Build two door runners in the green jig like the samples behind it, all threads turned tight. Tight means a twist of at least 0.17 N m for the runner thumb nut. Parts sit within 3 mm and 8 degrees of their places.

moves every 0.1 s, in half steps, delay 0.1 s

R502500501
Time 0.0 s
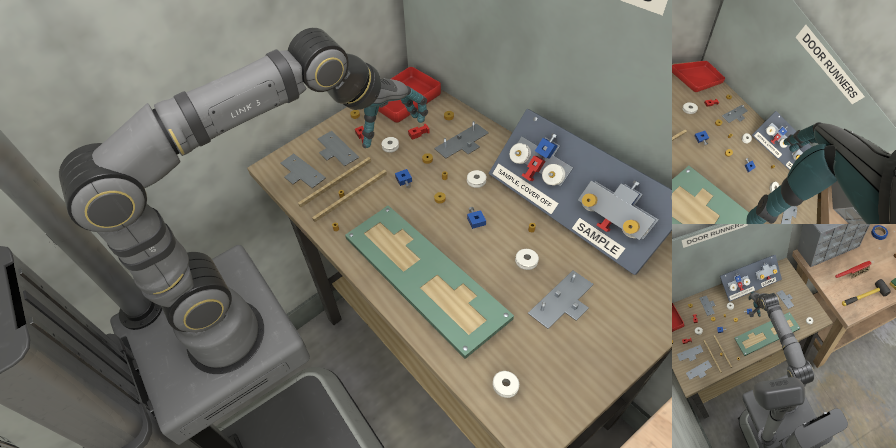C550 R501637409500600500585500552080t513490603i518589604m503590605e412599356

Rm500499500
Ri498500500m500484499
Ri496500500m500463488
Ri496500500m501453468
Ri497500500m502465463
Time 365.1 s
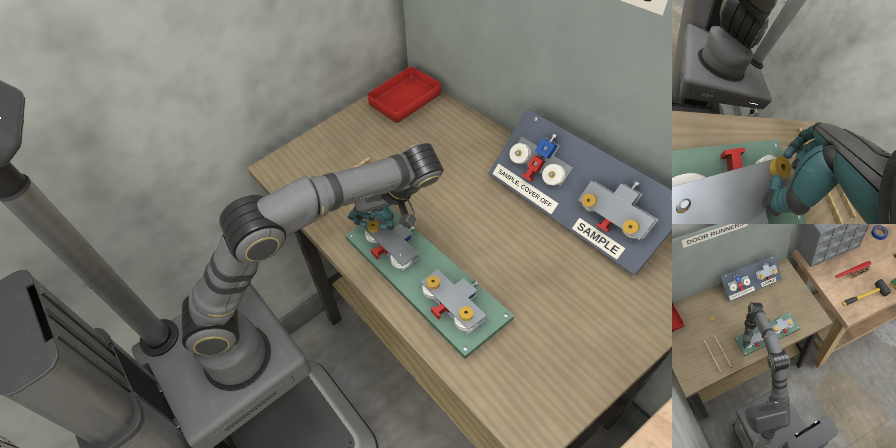C550 R485707415500600500405500532014t514520590i514558592m505537562e442649375

R500500500500522500500t500503499i501496498
R501502498500548500500t501512495i502487493m500500498
R500502500500576500500t502521489i504480487m500500497
R501502498500606500500t504523488i505479487
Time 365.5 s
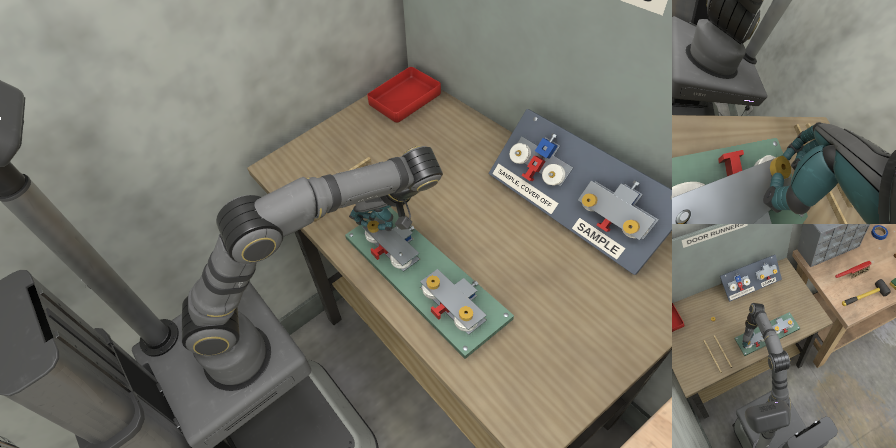C550 R485707415500600500409500542011t514522590i515555591m505537561e440648374

R503502499500626500500t505524487i505478486m500500497
R503502499502636501500t506522489i504480488
R503504499502640501500t505521489i504481489m500500497
R503504499502642501500
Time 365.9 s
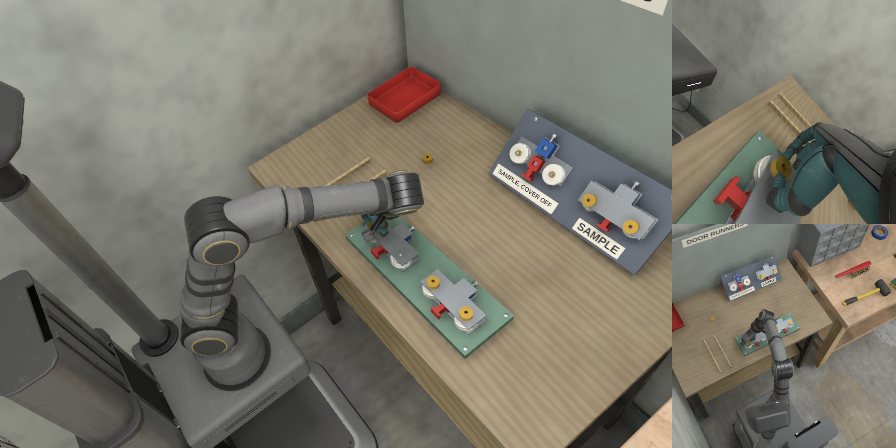C550 R485707415501600500453501588010t512523590i515554591m505537558e428642369

R501504498500642500500t505519490i504482490m500500497
R501504498500644500500
R501504498500642500500t505517491i503483491m500500498
R501504498502638501500t505517492i503484492m500501498e403504516
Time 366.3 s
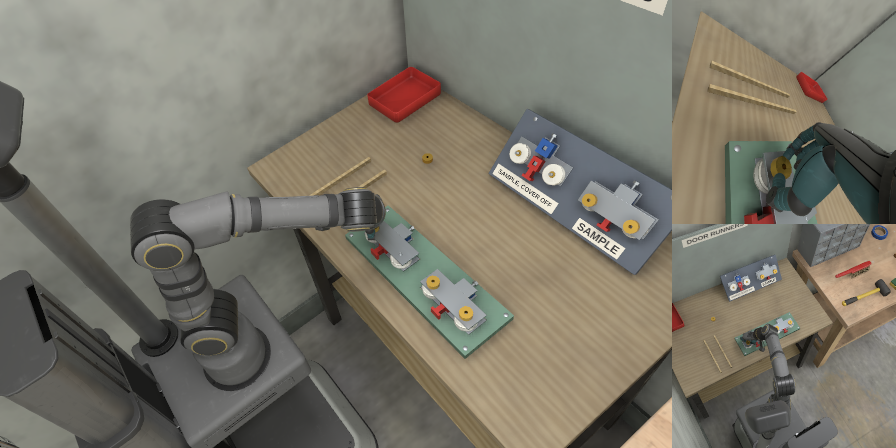C550 R485707414500600499532501595010t512523590i514555591m505537555e408638367

R499504497503632499500t505516492
R498504499501614498500t506514493i499485492
R497504501499594497500t506513494
R499504502498562499500i497486493
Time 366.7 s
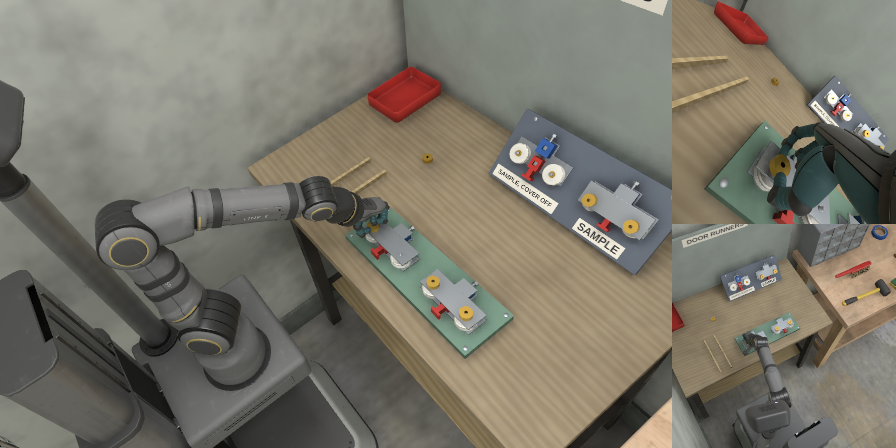C550 R485707414500600500589500546009t512524590i521554591m505538553e394639371

hold
Rt506513494i498486493
Rt506512494i499486493
Ri500487494
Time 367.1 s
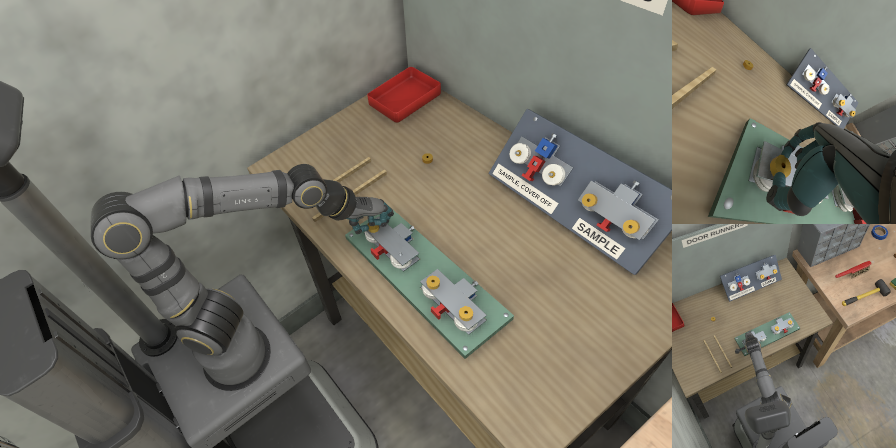C550 R485707414501600500598499520010t513524590i516555592m505538553e390640377

hold
Rt502508497i501492497
R501502503499496502500t499501500i500498500
R501502503499482502500t499499500i500501500
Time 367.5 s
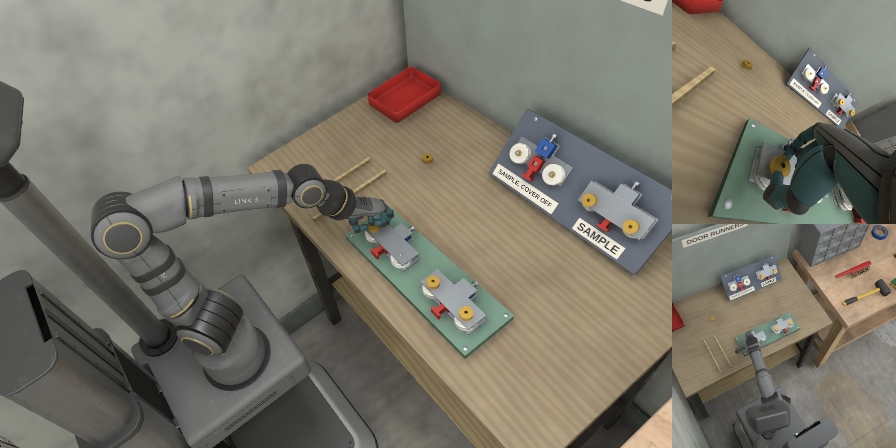C550 R485707414500600500598500520010t515523590i514555592m505538553e390640377

R501500503500450500500t499498500i500502500
R500498500500416500500t500498500i500502500
R502498501500390500500t499497500i499502500
R502500501498374499500t499498500
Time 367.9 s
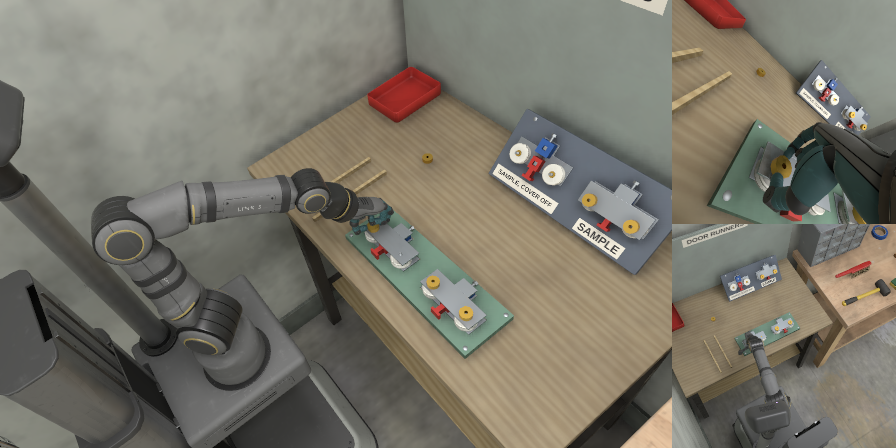C550 R485707414500600500591500541014t515521590i514558592m505538553e393639371

R504502501498364499500
R504500501501358498500i500501499m500499504
R504498501503356499500i500500499m500498506
R504498501503354499500m500499506
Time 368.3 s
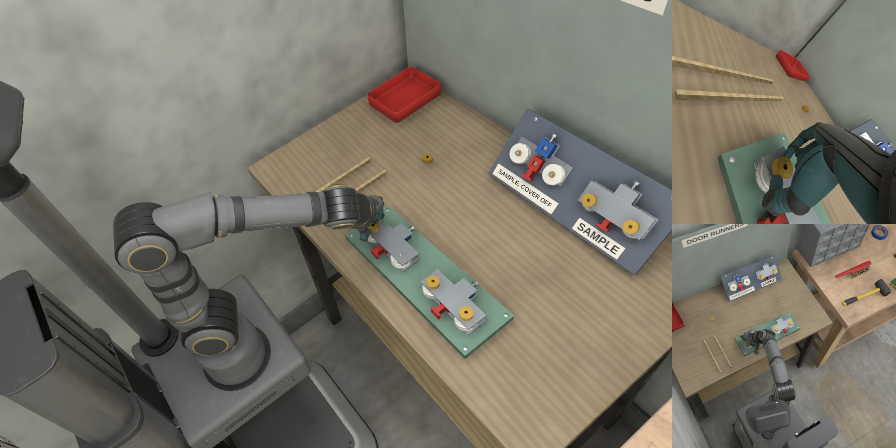C550 R485707414499600499540502592016t514519590i514559592m505537554e407637366

R503500499503354499500m500500505
R501502498502354501500m500501504
R500502500502354501500
R500500500499360502500
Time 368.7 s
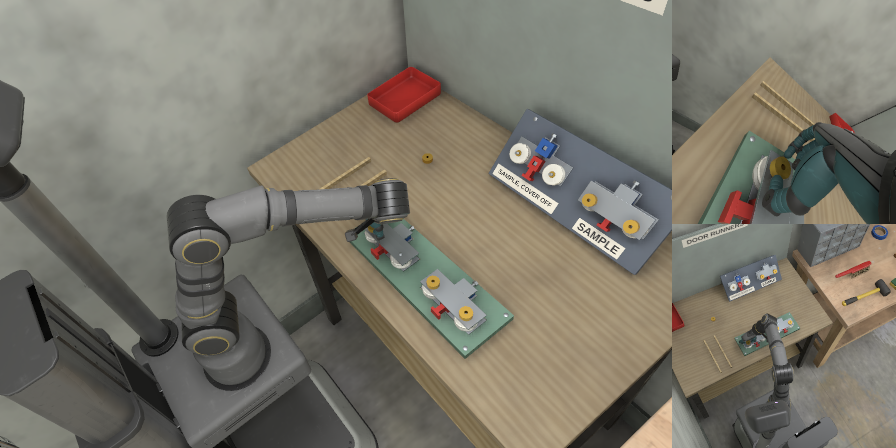C550 R485707415501600500459501591015t514519590i514559591m505536561e426641370

R500500500499382502500
R501500498499410502500
R501500498500446500500
hold
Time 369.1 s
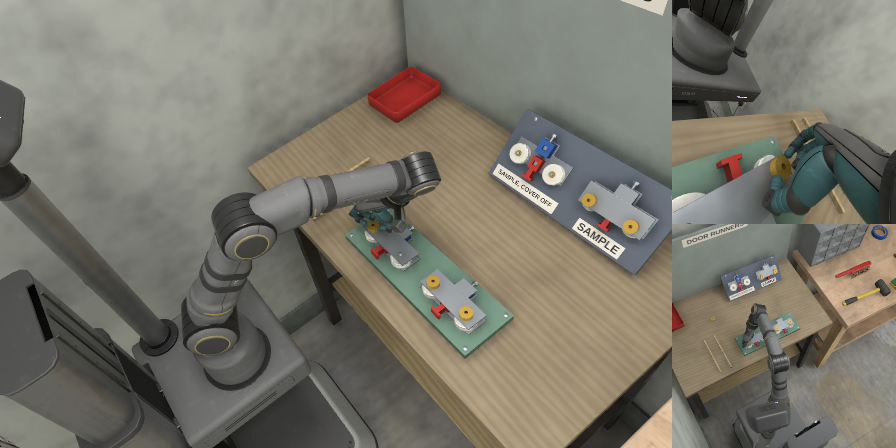C550 R485707415500600500409500542016t514519590i514559591m505537562e440648375

R500498500500492500500
hold
hold
hold
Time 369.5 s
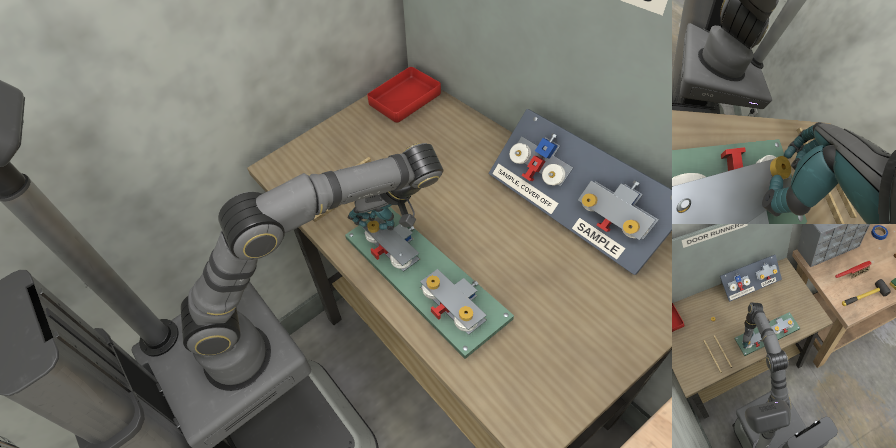C550 R485707415500600500405500531016t514519590i514559591m505537562e441649376

hold
Rt501503500i501497500
R500500500500502500500t501505500i501495500
R500500500500510500500
R500500500500522500500t500501499i500499499
R501500498500548500500t501510496i501491495m500500499
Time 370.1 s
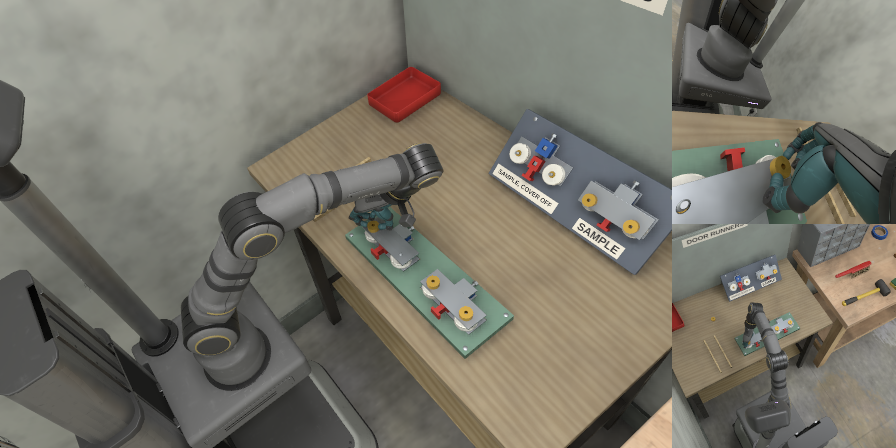C550 R485707415500600500406500533012t514522591i515556592m505537562e441649376

R501502498500576500500t502519491i503483490m500500497
R501502498500606500500t502518492i503484491
R501502498500626500500m500500497
R499504497500638500500t504520490i501482489m500500497
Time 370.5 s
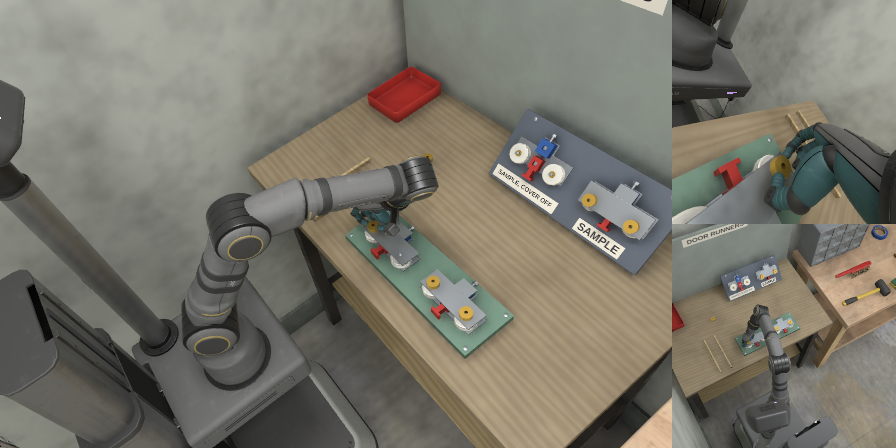C550 R485707415500600500424500564010t513523590i518555591m505537560e436645373

R499504497500642500500t506522488i498481488
R499504497500642500500m500500497
R501504498502642501500t506522488
R499504497502642501500m500500498
